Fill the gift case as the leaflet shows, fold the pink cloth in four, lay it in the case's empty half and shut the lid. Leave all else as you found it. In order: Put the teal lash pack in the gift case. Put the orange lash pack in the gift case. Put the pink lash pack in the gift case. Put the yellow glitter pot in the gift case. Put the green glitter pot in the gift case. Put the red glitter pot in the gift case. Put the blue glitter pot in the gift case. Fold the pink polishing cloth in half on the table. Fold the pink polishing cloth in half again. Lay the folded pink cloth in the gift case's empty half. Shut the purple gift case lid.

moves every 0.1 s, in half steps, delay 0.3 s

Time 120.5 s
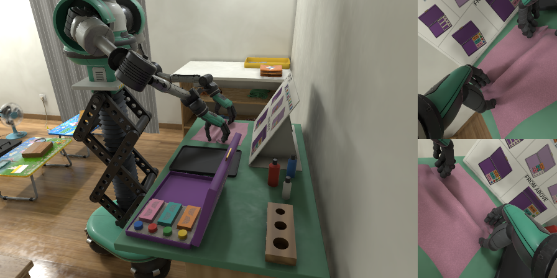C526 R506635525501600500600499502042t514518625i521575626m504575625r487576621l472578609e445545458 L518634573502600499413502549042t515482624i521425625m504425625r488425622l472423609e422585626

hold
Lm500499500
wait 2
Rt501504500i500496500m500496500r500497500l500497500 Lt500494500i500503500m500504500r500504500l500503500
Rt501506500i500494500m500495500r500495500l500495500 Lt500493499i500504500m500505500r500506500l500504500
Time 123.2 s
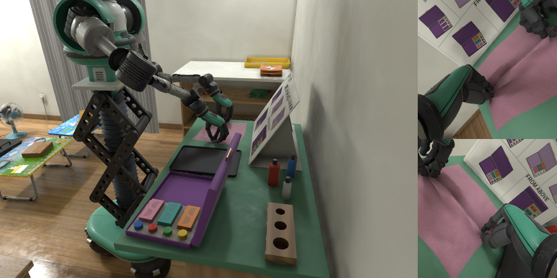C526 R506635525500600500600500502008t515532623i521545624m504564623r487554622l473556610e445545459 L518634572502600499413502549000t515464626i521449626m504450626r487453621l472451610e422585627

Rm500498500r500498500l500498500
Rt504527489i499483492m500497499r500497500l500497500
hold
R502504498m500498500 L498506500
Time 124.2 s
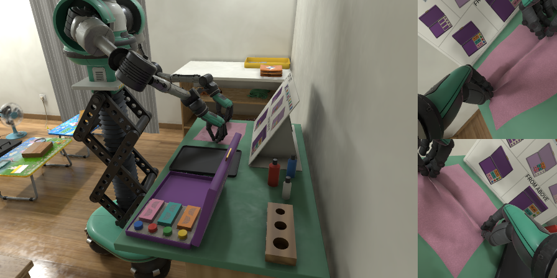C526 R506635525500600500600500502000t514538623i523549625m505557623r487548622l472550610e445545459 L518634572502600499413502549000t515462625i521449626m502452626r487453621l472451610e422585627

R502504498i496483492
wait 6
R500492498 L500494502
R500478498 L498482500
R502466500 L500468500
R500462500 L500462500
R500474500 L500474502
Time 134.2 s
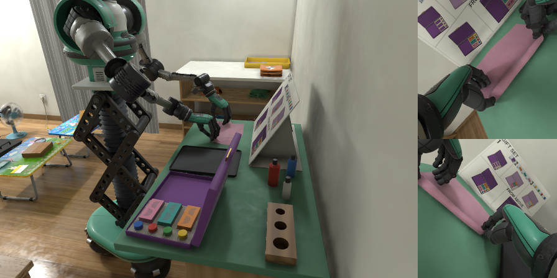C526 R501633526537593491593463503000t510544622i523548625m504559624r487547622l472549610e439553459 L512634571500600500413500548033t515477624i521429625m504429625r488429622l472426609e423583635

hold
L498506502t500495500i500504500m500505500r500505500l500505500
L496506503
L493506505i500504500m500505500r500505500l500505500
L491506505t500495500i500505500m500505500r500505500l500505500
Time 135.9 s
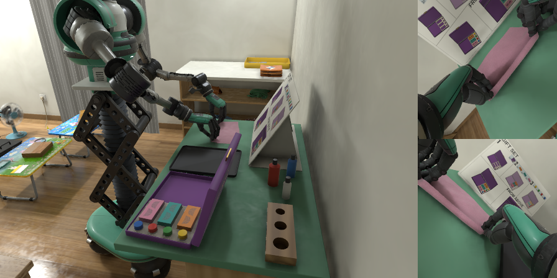C526 R501633526537593491593463503000t510544622i523548625m504559624r487547622l472549610e439553459 L509634573500600500413500548000t515461625i521445626m504447626r488451622l472447609e420583637

Lt500490497m501504498
Lt501479492i498513495m501508496
Lt502470486i498518492m501512495
Lt502468484i498520491m501512494
Lt504470485
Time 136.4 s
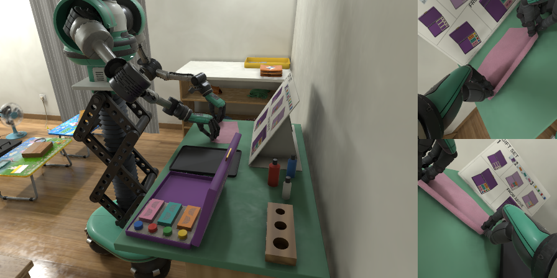C526 R501633526537593491593463503000t510544622i523548625m504559624r487547622l472549610e439553459 L509634573500600500413500548000t516460626i522447626m504448627r488453622l472451609e420583637

Lt505472486
Lt504476488
Li499519492
R500498500501500504500 L498502500
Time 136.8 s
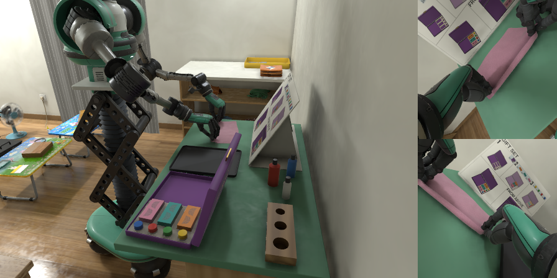C526 R501633526537593491593463503000t510544622i523548625m504559624r487547622l472549610e439553459 L509634573500600500412500548000t514452623i520448626m505454625r488453622l472451609e420583638

R502490498504500513500 L498494500
R506484499505500523500 L502484500
R506478499508500533500 L508474501
R508474499509500537500 L510470501
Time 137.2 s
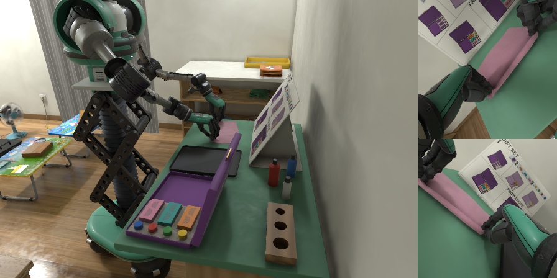C526 R501633526534594492594466503000t510544621i523548625m504559624r487547622l472549610e440552458 L508634573500600500412500548000t514453623i521447626m504454624r488453622l472451609e420583638

R508474499509500537500e517456490 L514470504
R506478499508498529500e515464494 L514476504
R504488499504498515500e508480497 L508486501t500504501i501503499m499496501r500496500l500499500
R500498500501500504500 Li501502499l500496500
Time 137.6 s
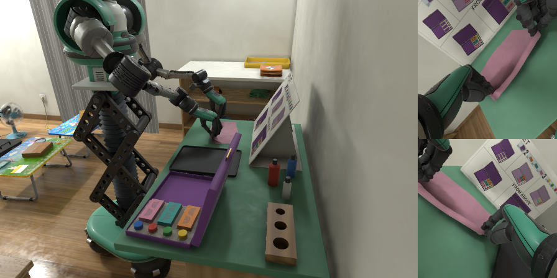C526 R502628526511599497599489502000t510545621i522547625m504560624r487547622l472549610e442545455 L510629574500600500412500548000t514453623i521447626m504454624r488453622l472451609e422582638

Lt500504500m499496501
Lt499501499i500503499l500498500
Lt499500499i500504499m500498501
Lt500498499m499500500
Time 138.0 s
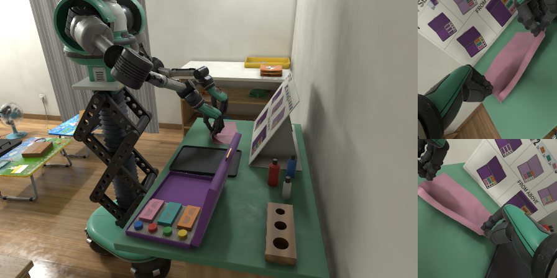C526 R502626526501600500600499502000t510545621i522547625m504560624r487547622l472549610e443542455 L511626574499600500413499548000t515455624i522446627m504452625r488450622l473448609e423581638

Lm500501500
R494506499497500490500 L500484512500498500500t500504500i500498500m500495500r499495500l499495501
R488514502493500477500 L502466529t500518502i500485501m499483502r499486501l498484502
R481518504492500469500 L511450552500496500500t500527502i500476501m500476501r500475500l500475500
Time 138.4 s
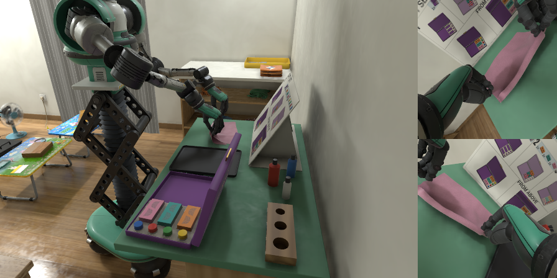C526 R502626526501600500600499502000t510545621i522547625m504560624r487547622l472549610e443542455 L511626574500600500413500548000t515456623i523447626m503450625r488449622l472447609e423581638

R481520506490500464500 L521442573500494500500t500525501i499479500m501478500r501481500l501482500
R483520504490502464500 L531448589500494502500t500515499i499486498r501491499l501491499
R485518504492502467500 L538460596500494502500t500506499m501494499r500493499l501494499
R489514505495500477500e496522514 L542468596500494500500i500497499
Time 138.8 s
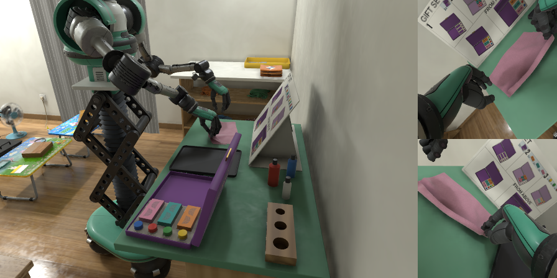C526 R500630526522597494598478503000t510545621i522547625m504560624r487547622l472549610e440549456 L514616585500600500411500545039t514480625i522426627m503427626r487427622l472424610e423578645

R494508503498500486500 L541470592500494500500i499500500
R498504500 L533476573
R498502500498500498500 L522484551502498500500
R498500500 L513490528502498500500
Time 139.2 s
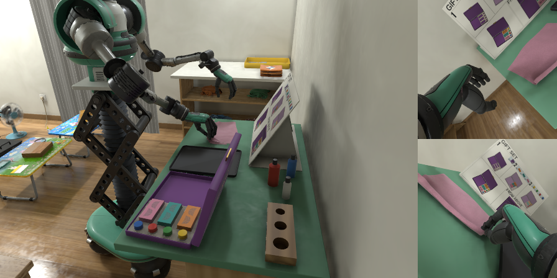C526 R498632527539592491592461504000t510545621i522547625m504560624r487547622l472549610e439554458 L522609605499600500409500542051t514486624i521420625m504421625r488420621l473419609e425572653

L505496511
hold
hold
R500500500500498500500
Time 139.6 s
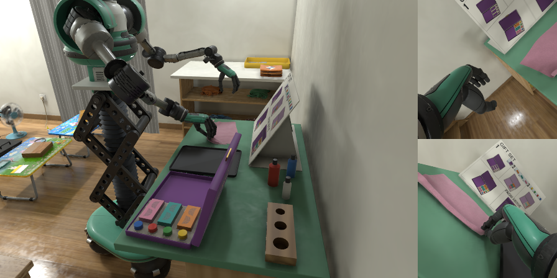C526 R498633527540591490592460504000t510545621i522547625m504560624r487547622l472549610e438555459 L525607613499600500409499540051t514487624i521421626m504421625r488420621l473418609e427570656

Rt507508497i498495498m500501500r499508502l498507502
R500498500500498500500t505482504i501520504m500516502r498522503l496524503
R498498500t505459504i502544502m500529502r499541500l499539499
R496498501t506454503i500546500m500524501r500536498l503531496
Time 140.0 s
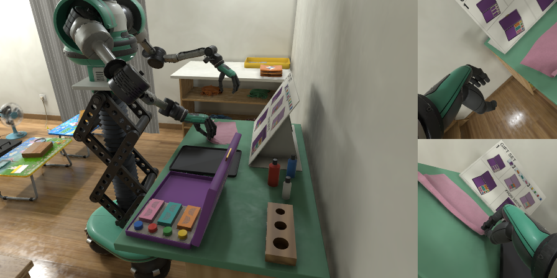C526 R498633527540591490592460505000t510545621i522547625m504560624r487549622l471551610e438555459 L525607613499600501409499540051t514487624i521421626m504421625r488420621l473418609e427570656

R492496501t502471499i498527497m500517499r502522497l504520495
R488500500t502477498i498513497m500509499r502509498l502510496
R486498502t502479497i499507497l501505498
R484494502t501480497i500503498
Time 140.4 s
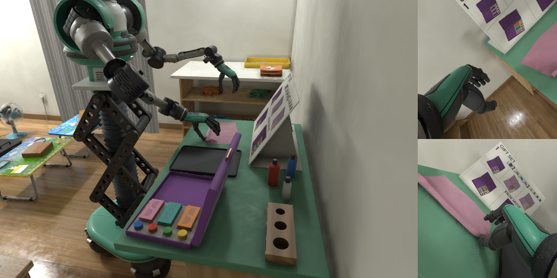C526 R498631527541591490591460505062t514513625i522590628m504589626r486591622l472591609e438554458 L525607613499600501409499540051t514487624i521421626m504421625r488420621l473418609e427570656

R486486502t501484497
R489470507500498500500i500499500
R494456513498492502500t500504501e505478489
R499464520495474507500t500509502e510464483
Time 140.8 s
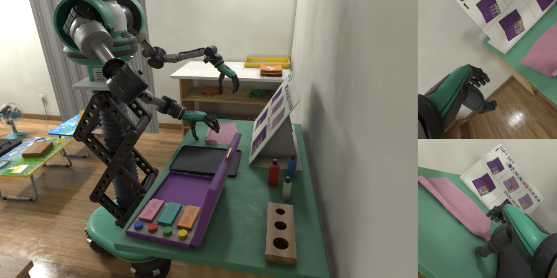C526 R495629527540591491592460505088t515491622i521595625m504594625r488595621l473593608e437554457 L525607612499600501409499540051t514487624i521421626m504421625r488420621l473418609e427570656

R507480523491456511500t499509502e511454479
R511492528488446513500e512454481
R514496532488444515500e519454490
R516498534490444517500e526452499
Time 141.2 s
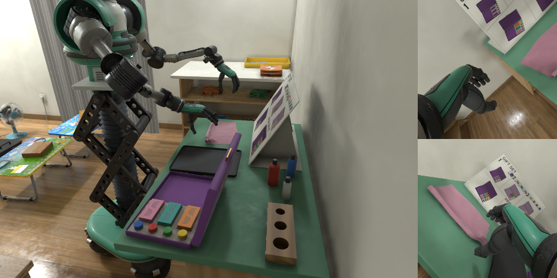C526 R494623531537593494591465524082t515497624i521595625m504594625r488595621l473593608e439547454 L525607613499600500409499540051t514487624i521421626m504421625r488420621l473418609e427570656

R516496534490442515500e535446511
R516498536490442515500
R515500538488442515500
R515500538488442515500
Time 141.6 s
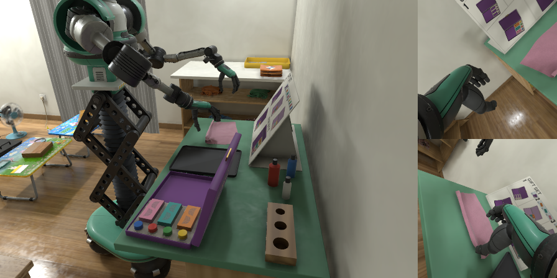C526 R497622539528596499576478562080t515499624i521594626m504594625r488595621l473594608e445537454 L525607612499600501409499540051t514487624i521421626m504421625r488420621l473418609e427570656

R516502536490444517500
R514506532490446515500
R513510524490452513500
R510518517493466509500
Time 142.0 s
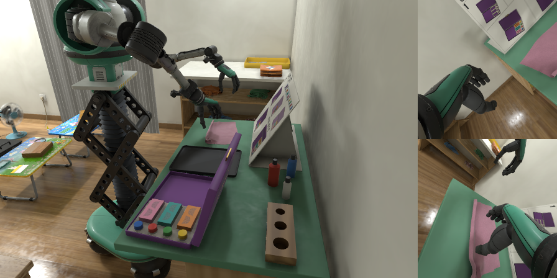C526 R500623547517599500544492590080t515499624i521594626m504594625r488595621l473594608e458521466 L525607612499600501409499540051t514487624i521421626m504421625r488420621l473418609e427570655

R506524513495482505500
R501518508
R500506502
hold
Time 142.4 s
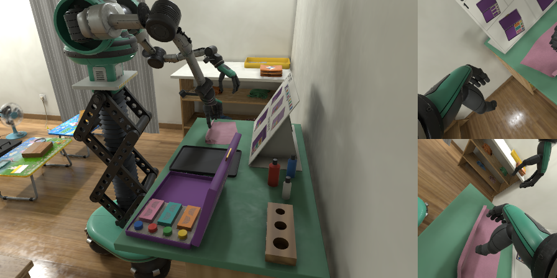C526 R502627551511599498519500598080t515499624i521594626m504594625r488595621l473594608e466513485 L525607613499600501409499540051t514487624i521421626m504421625r488420621l473418609e427570656

hold
hold
hold
hold
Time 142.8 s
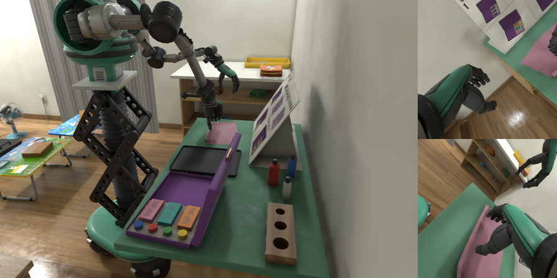C526 R502628551510599498519500598080t515499624i521594626m504594625r488595621l473594608e466514486 L525607613499600501409499540051t514487624i521421626m504421625r488420621l473418609e427570655

Re499506494
hold
R500500500e497508490
Re497508490
Re496510485
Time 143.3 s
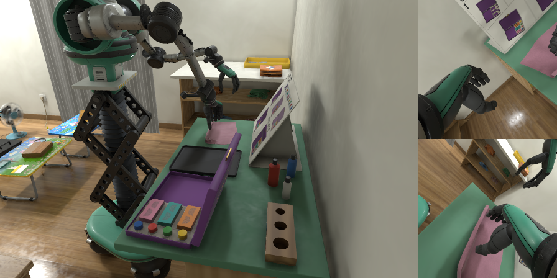C526 R502628551510599498519500598080t515499624i521594626m504594625r488595621l473594608e466514485 L525607612499600501409499540051t514487624i521421626m504421625r488420621l473418609e427570656

hold
Re496508487
hold
Re497508492
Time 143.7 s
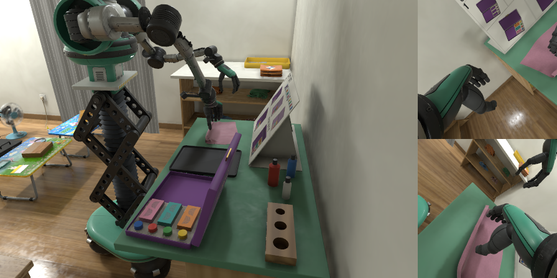C526 R502628551510599498519500598080t515499624i521594626m504594625r488595621l473594608e465516483 L525607612499600501409499540051t514487624i521421626m504421625r488420621l473418609e427570656

Re496512487
Re496514487
Re494514485
Re491518479
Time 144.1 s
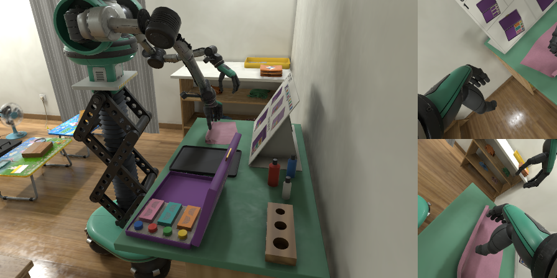C526 R502628551510599498519500598080t515499624i521594626m504594625r488595621l473594608e464518480 L525607613499600501409499540051t514487624i521421626m504421625r488420621l473418609e427570656

Re491522479
Re487528476
Re483536472
R502498498e478546469
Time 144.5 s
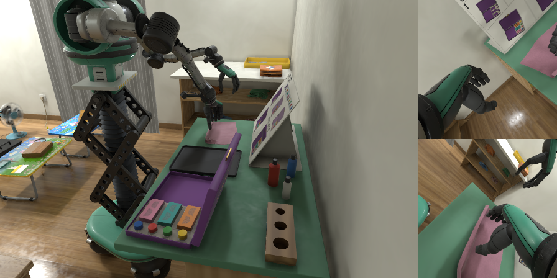C526 R502628551510599498519500598080t515499624i521594626m504594625r488595621l473594608e463522477 L525607612499600500409499540051t514487624i521421626m504421625r488420621l473418609e427570656

Re474554468
Re469560472
Re465564475
R500498498e466558482
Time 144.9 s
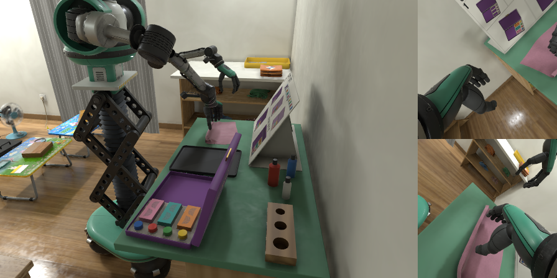C526 R502628551510599498519500598080t515499624i521594626m504594625r488595621l473594608e458531470 L525607613499600500409499540051t514487624i521421626m504421625r488420621l473418609e427570656

R500500498e479534489
Re492512497
hold
hold
